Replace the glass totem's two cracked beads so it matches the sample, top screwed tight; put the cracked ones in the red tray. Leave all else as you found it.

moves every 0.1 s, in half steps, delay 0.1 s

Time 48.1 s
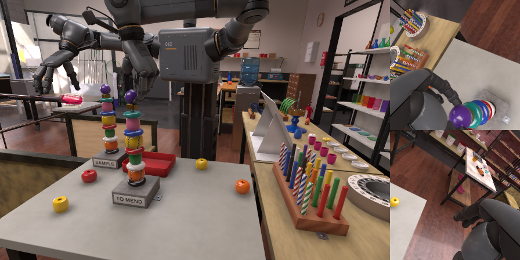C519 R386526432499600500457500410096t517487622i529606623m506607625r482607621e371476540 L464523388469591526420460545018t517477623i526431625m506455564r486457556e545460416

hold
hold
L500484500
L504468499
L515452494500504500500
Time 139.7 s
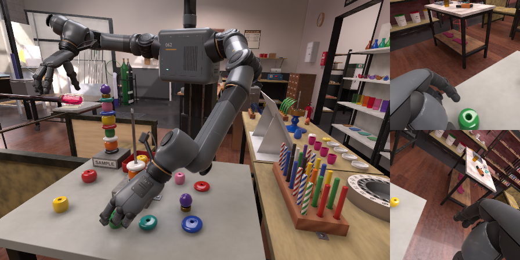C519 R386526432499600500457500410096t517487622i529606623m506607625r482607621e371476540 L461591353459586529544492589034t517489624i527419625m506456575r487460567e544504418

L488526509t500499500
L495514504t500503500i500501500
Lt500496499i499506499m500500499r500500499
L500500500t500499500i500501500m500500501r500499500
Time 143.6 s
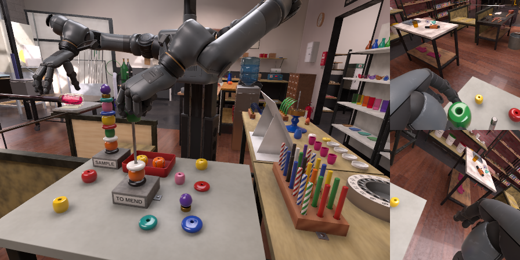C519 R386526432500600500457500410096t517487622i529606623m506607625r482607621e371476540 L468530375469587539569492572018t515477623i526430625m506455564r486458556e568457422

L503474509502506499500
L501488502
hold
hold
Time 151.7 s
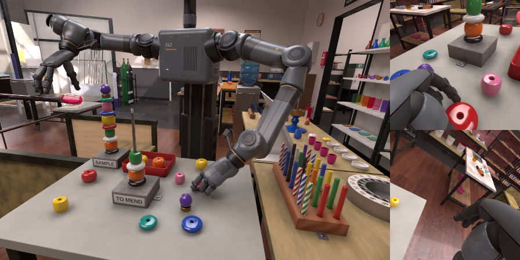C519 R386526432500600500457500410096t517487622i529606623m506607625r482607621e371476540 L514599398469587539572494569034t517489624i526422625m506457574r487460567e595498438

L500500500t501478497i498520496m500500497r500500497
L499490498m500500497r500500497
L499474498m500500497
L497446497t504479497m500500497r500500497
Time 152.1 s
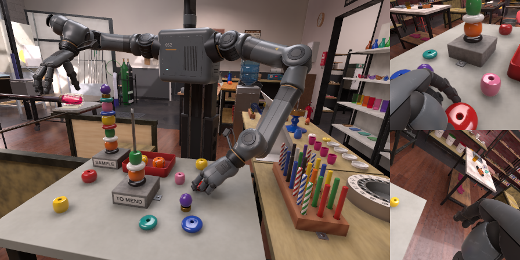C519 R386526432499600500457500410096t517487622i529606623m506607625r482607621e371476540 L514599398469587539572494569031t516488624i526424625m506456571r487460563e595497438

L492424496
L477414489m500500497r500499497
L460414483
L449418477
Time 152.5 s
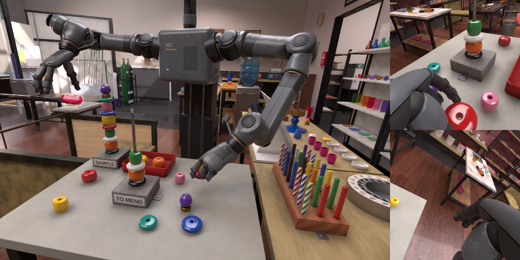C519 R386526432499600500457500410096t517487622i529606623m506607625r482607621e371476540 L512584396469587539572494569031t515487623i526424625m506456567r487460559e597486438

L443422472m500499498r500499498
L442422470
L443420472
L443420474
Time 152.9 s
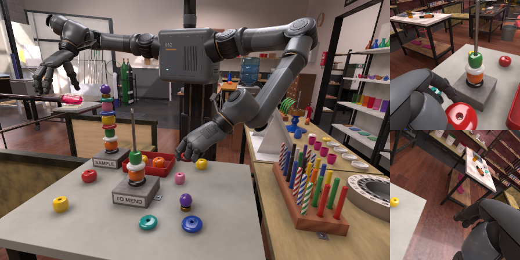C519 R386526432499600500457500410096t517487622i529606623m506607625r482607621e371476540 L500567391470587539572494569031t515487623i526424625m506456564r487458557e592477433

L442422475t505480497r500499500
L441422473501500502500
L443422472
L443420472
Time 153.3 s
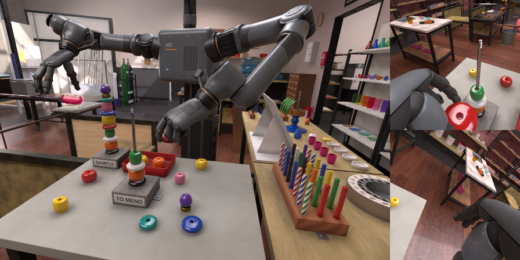C519 R386526432499600500457500410096t517487622i529606623m506607625r482607621e371476540 L488550386469587539572494569031t516487624i526423625m506455564r486457556e585470428

L443422472
L445424473
L451432478
L464450484
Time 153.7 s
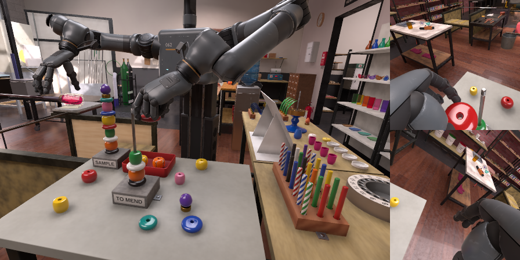C519 R386526432499600500457500410096t517487622i529606623m506607625r482607621e371476540 L475533380469587540572494569031t516487624i526423625m506455564r486457556e577463424

L478470491
L490486497
L497494499
hold
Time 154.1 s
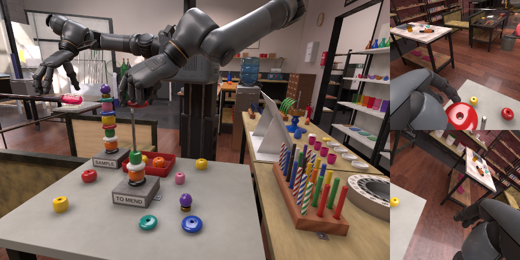C519 R386526432500600500457500410096t517487622i529606623m506607625r482607621e371476540 L469526378469587540572494569031t516487624i526423625m506455564r486457556e573460423

hold
L495500508
L485500518
L475500531
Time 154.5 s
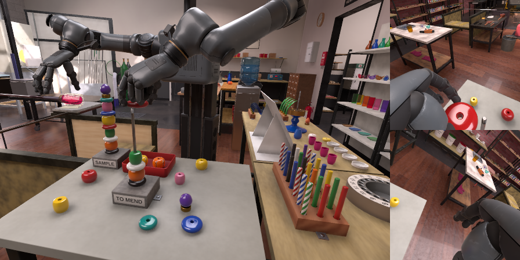C519 R386526432499600500457500410096t517487622i529606623m506607625r482607621e371476540 L469526378469587540572494569031t516487624i526423625m506455564r486457556e573460423

L470502539
L476506532e487482499
L486512520e489488498
L493514509e490494497
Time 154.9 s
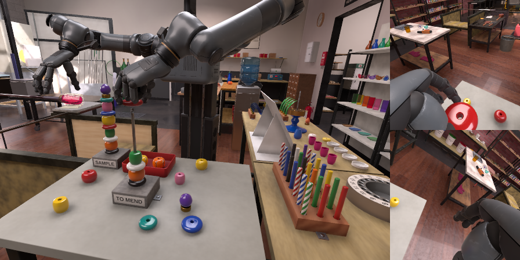C519 R386526432499600500457500410096t517487622i529606623m506607625r482607621e371476540 L464526384469587539572494569031t516487624i526423625m506455564r486457556e571458423

L499516503t505479497i498521495e492502496
L502512499e495502498
L502510499e496498500
hold
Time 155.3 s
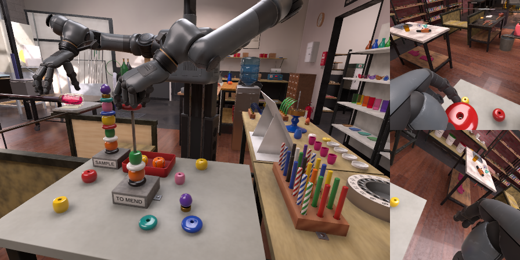C519 R386526432500600500457500410096t517487622i529606623m506607625r482607621e371476540 L463530386469587540572494569031t517487624i526423625m506455564r486457556e569457422

hold
hold
hold
L500510500
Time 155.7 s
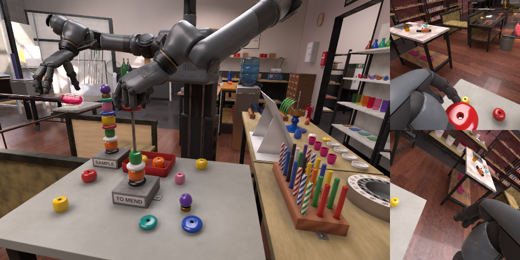C519 R386526432500600500457500410096t517487622i529606623m506607625r482607621e371476540 L463530386469587540572494569032t518488624i526423625m506455564r486457556e569457422

L500524500
L500546500
L500562500
L500574500
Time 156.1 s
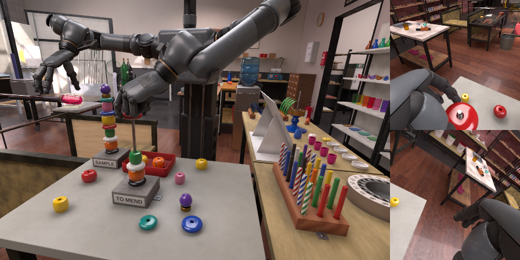C519 R386526432499600500457500410096t517487622i529606623m506607625r482607621e371476540 L463538386469587540572494569032t518488624i526423625m506455564r486457556e568460421

L500576500
L501574502
L500568500
L500554500
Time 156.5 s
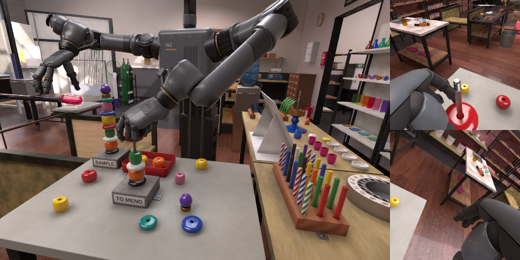C519 R386526432499600500457500410096t517487622i529606623m506607625r482607621e371476540 L463552386469586540572494569032t518488624i526423625m506455564r486457556e566470418

L501536502t502479497
L501522502
L500514500
L500506500
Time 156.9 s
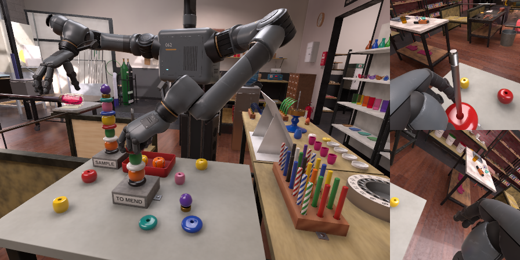C519 R386526432499600500457500410096t517487622i529606623m506607625r482607621e371476540 L463561386469586540572494569031t517488624i526423625m506455564r486457556e565476417

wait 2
L500502500
Lt503484498i499516497
Lt501495500i500505500
L500500500t500501500i500499500
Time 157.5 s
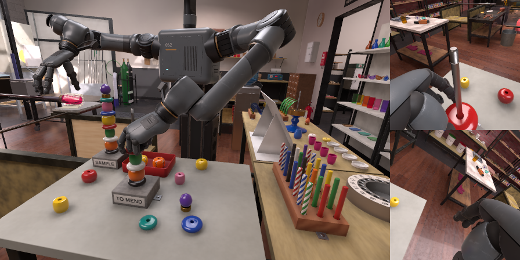C519 R386526432499600500457500410096t517487622i529606623m506607625r482607621e371476540 L463562386469586540572494569032t517488624i526423625m506455564r486457556e565477417

L500498500i500499500
L502498499t500502500i500498500
L507494491t500502500i500498500
L520490480t500505500i501494500m500500502r500501502
L543494473500504500500i501494500m500501505r500501505
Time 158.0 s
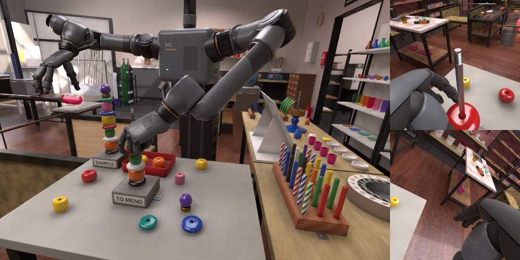C519 R386526432500600500457500410096t517487622i529606623m506607625r482607621e371476540 L464561384469586540572494569036t517491624i527420625m506455564r486457557e566476418

L568502477500506500500t500502500m500501507r500503506
L584516501499508498500m500501507r500502506
L588530529501512497500m500500506r500501505
L585538545502514499500r500500504
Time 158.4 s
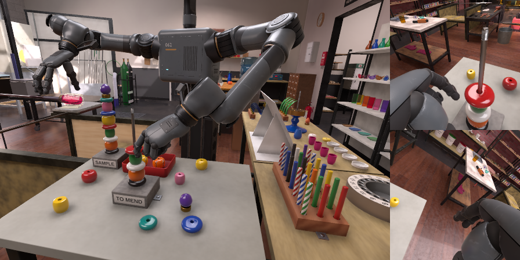C519 R386526432500600500457500410096t517487622i529606623m506607625r482607621e371476540 L479563382472587541576494565041t517494624i527415625m506457572r487460563e574478421

L583540550502514499500
L578540554500514500500
L572540561500514500500
L564540570502516499500
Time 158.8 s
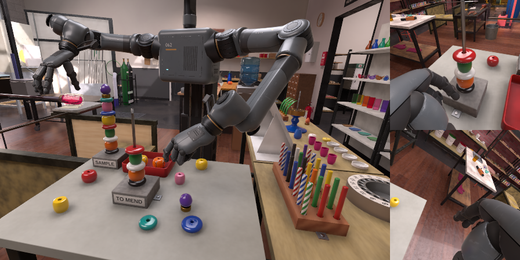C519 R386526432500600500457500410096t517487622i529606623m506607625r482607621e371476540 L497571393476587544582494557041t517494624i527415625m506456574r487460566e586480428

L557538577502516499500
L549538584501514497500
L541536587501514497500m500500501
L536534585502514499500
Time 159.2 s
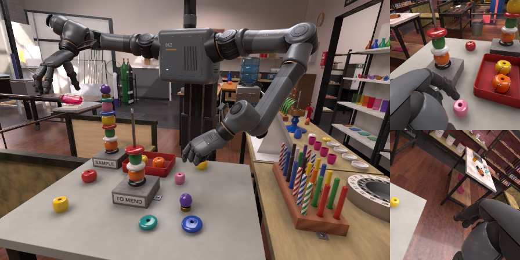C519 R386526432500600500457500410096t517487622i529606623m506607625r482607621e371476540 L509580410482587546588492548041t517494624i527415625m506456574r487460566e594481435

L534532579502512499500
L526524559502508499500
L516514537500506500500
L506506517
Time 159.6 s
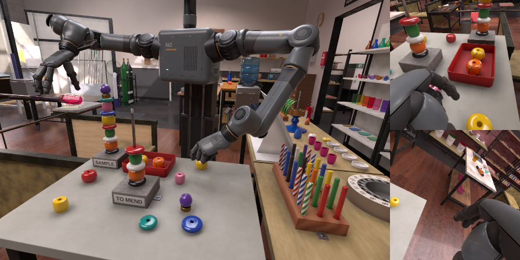C519 R386526432500600500457500410096t517487622i529606623m506607625r482607621e371476540 L516586425486587548591492541041t517494624i527415625m506456575r487460566e599482440

L502502506
hold
hold
L498512505t500497500i500503500
L495526515
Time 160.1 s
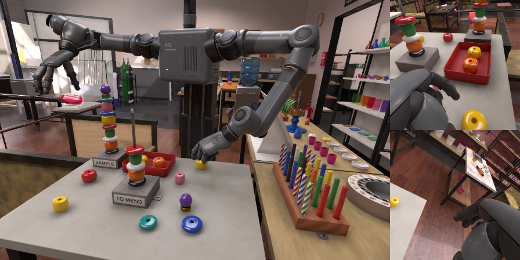C519 R386526432500600500457500410096t517487622i529606623m506607625r482607621e371476540 L516586427487587548591492540041t517494624i527415625m506456575r487460566e600482441

L494536519t500501500i500500499
L493540522t500496500i500505500m500500499r500500499
L494536519t499500500i500501500m500499500r500500501
L497526514t500497500i500505500m500500499r500499500
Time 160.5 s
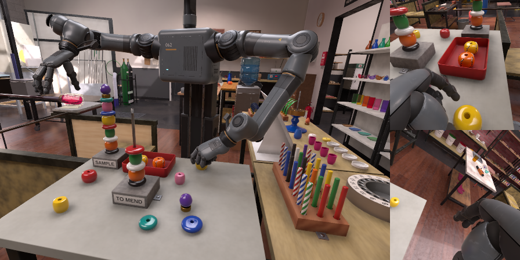C519 R386526432499600500457500410096t517487622i529606623m506607625r482607621e371476540 L515593430486587548591492540039t517492624i527417625m506456575r487460566e599487440

L499514509t500499500i500498500m500500501r500500501
hold
hold
Lt500501500
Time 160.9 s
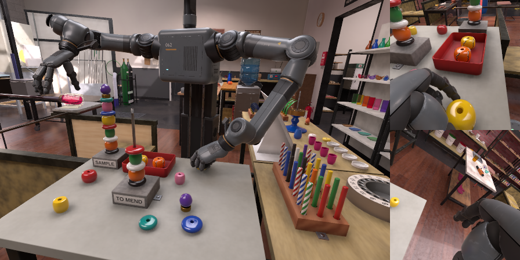C519 R386526432499600500457500410096t517487622i529606623m506607625r482607621e371476540 L515597432486587548591492540036t517489624i527418625m506456575r487460567e599490441

Lt500498500i500503500m500500499
Lt500496500i500505500
L500500500
Lt500496500i500505500
Lt500497500i500505500
Lt500502500i500501500
Lt500494499i499506499m500500499r500500499
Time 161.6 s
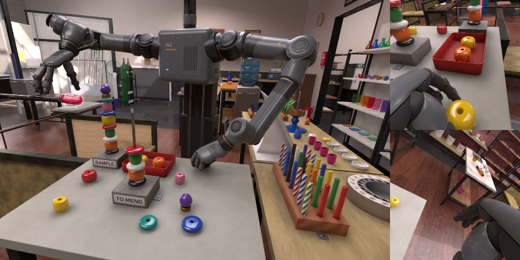C519 R386526432500600500457500410096t517487622i529606623m506607625r482607621e371476540 L514597432486587548591492540031t517487624i526423625m506456575r487460567e599490441

Lt501486498i499513497m500500497r500500497
L500498500t501479497i498519496
L500486500t502481497m500500497r500500497
L499470498t503479497i499520496m500500497r500500497
L496444495m500500497r500500497
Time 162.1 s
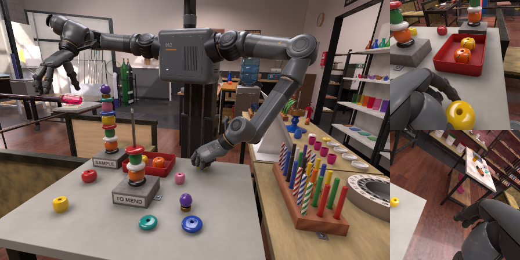C519 R386526432499600500457500410096t517487622i529606623m506607625r482607621e371476540 L514595432486587548591492540027t515484623i526425625m506456571r487460564e599489441

L489422489500498500500m500500497r500500497
L476416470500494500500t504480496m500500497r500500497
L464420456502492499500
L456426444502490499500i498520495m500500497r500499497
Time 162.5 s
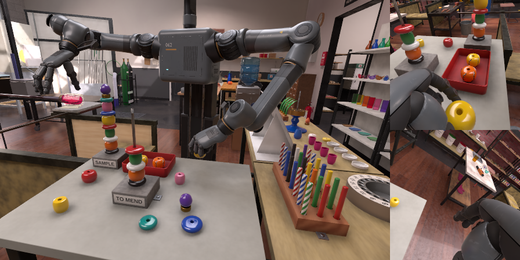C519 R386526432499600500457500410096t517487622i529606623m506607625r482607621e371476540 L512581429486587547590492542027t515484624i526425625m506456568r487460560e600479441

L451432437500488500500
L449432438500488500500
L451432437501490502500t504480496m500499498r500499499
L452432439501490502500
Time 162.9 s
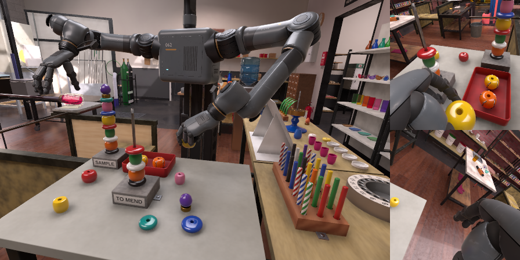C519 R386526432499600500457500410096t517487622i529606623m506607625r482607621e371476540 L500564415482587546586492550027t515484623i526425625m506456565r487459557e596473438

L452432439500488500500
L452432439500488500500
L452432439500488500500
L451432437500488500500
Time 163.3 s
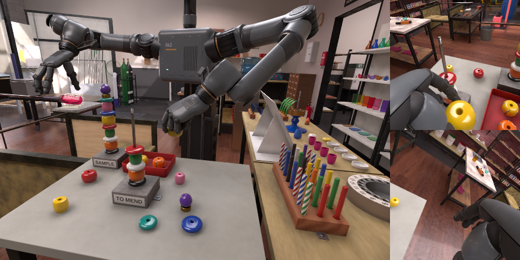C519 R386526432499600500457500410096t517487622i529606623m506607625r482607621e371476540 L489550402478587545582491557027t515484623i526425625m506455563r487458557e590469433

L450432440498488501500
L450432440498488501500
L452432439500490500500t505480497r500499499
L455434442500490500500
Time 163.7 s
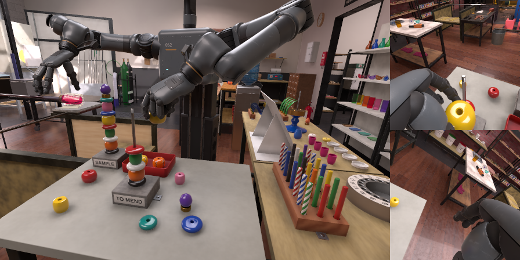C519 R386526432499600500457500410096t517487622i529606623m506607625r482607621e371476540 L478535388474587542577492564027t515484623i526425625m506455563r487458557e582465427

L459440447498490501500
L468456461498492501500
L480472475
L492486490500498500500
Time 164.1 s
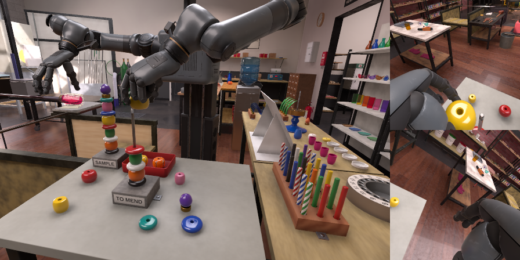C519 R386526432499600500457500410096t517487622i529606623m506607625r482607621e371476540 L470524378472587541573492568028t517484624i526425625m506455563r486457556e574462423

L499494498
hold
hold
L493500509e498492501
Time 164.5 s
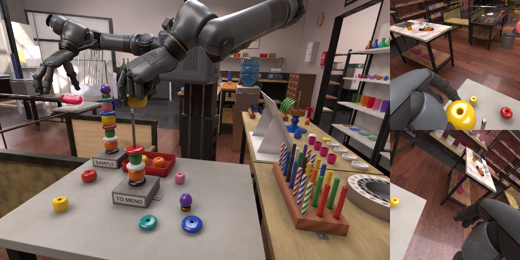C519 R386526432499600500457500410096t517487622i529606623m506607625r482607621e371476540 L470523377472587541572492569028t517484624i526425625m506455563r486457556e573461423

L486500520e494482502
L476500532e488472502
L472502540e484466504
L478506532e485476501
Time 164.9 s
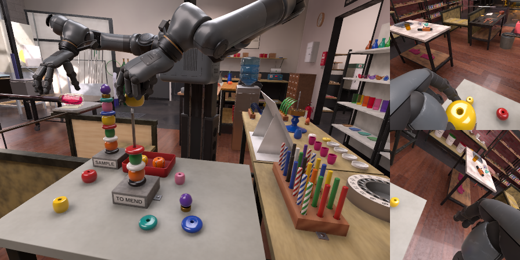C519 R386526432499600500457500410096t517487622i529606623m506607625r482607621e371476540 L466523382472587541572492568028t517484624i526425625m506455563r486457556e571458423

L486514520e491492499
L495516508e495498498
L501516502e495500498
L502512499e496498500
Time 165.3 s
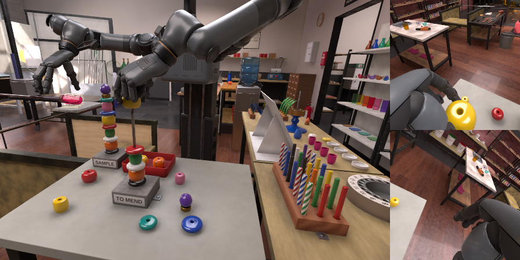C519 R386526432500600500457500410096t517487622i529606623m506607625r482607621e371476540 L463526386472587541572492569028t517484624i526425625m506455563r486457556e569455423

L500508500e496498500
hold
hold
hold
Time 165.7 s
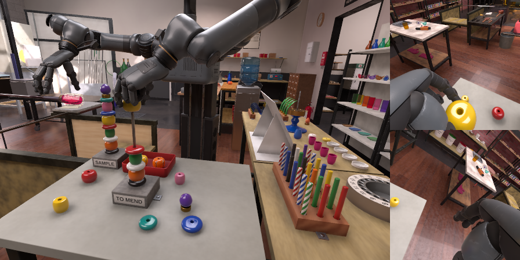C519 R386526432500600500457500410096t517487622i529606623m506607625r482607621e371476540 L463528386472587541572492569028t517484624i526425625m506455563r486457556e568454423

hold
L501512502
L501530502
L501554502
L500572500
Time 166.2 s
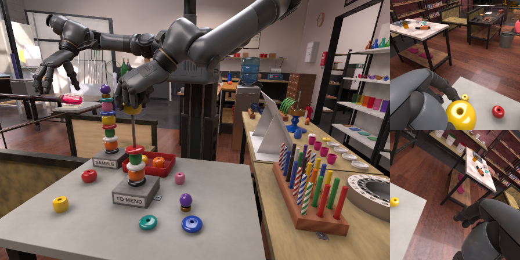C519 R386526432499600500457500410096t517487622i529606623m506607625r482607621e371476540 L463531386472587541572491568028t517484624i526425625m506455563r486457556e568456422

L500582500
L500580500
L502564499
L501546502
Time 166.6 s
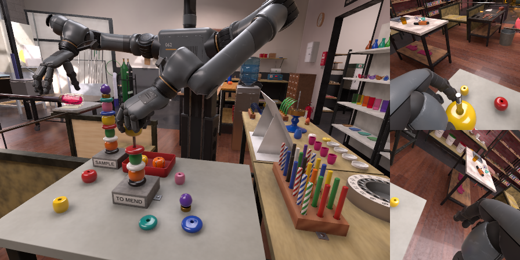C519 R386526432499600500457500410096t517487622i529606623m506607625r482607621e371476540 L463548386472587541572491568028t517484624i526425625m506455563r486457556e566465419

L500528500
L501516502
L500506500
hold
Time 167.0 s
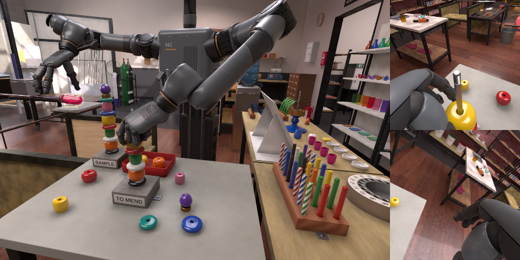C519 R386526432499600500457500410096t517487622i529606623m506607625r482607621e371476540 L463555386471587541572492569028t517484624i526425625m506455563r486457556e565471418

hold
Lt502484498i499515497
L501500502t501495499i500505499
L501498502t500501500i500499500
L502498499t500501500i500499500
L508494488t500502500i500498500
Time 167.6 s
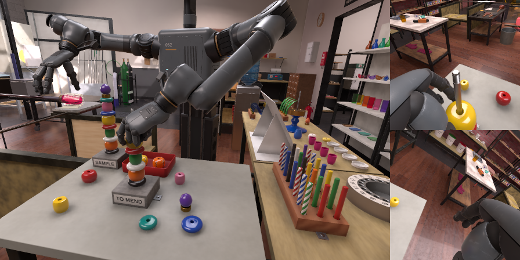C519 R386526432500600500457500410096t517487622i529606623m506607625r482607621e371476540 L463555386471587541572492569030t517486624i526424625m506455563r486457556e565470418

L519492476t500502500i500498500
L536496459t500505500i500495500m500500502r500501502
L553506446t500507500i501492500m500501505r500501505
L564530444t500505500m500502507r500501505
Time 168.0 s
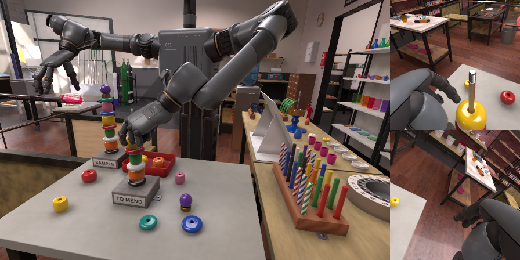C519 R386526432500600500457500410096t517487622i529606623m506607625r482607621e371476540 L466554382471587541572492568033t517488624i526422625m506455563r486457556e567471418

L568552449m500501507r500501505
L568564453499500503500i500499500m500500506r500501505
L568566453r500501505
L569566455m500500503
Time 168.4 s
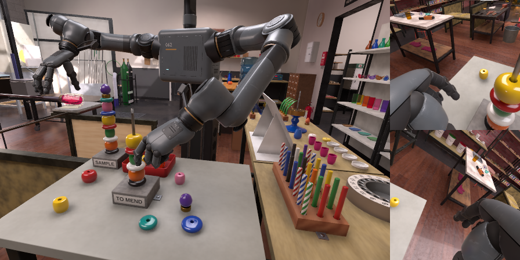C519 R386526432499600500457500410096t517487622i529606623m506607625r482607621e371476540 L481563369471586541572492568041t517493624i527414625m506457572r487459563e571481419

L567564456
L567564456m500500501
L567564456498500501500
L565562457
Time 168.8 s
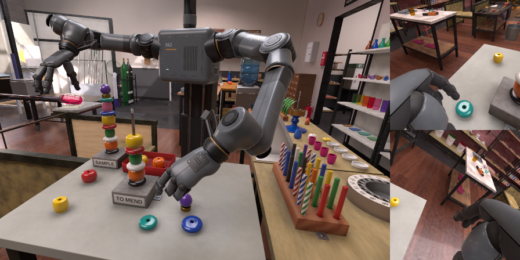C519 R386526432499600500457500410096t517487622i529606623m506607625r482607621e371476540 L496578359470586541572493569041t517493624i527414625m506457575r487459566e570493420

L560558461
L545542471497498499500
L527526481
L514512491
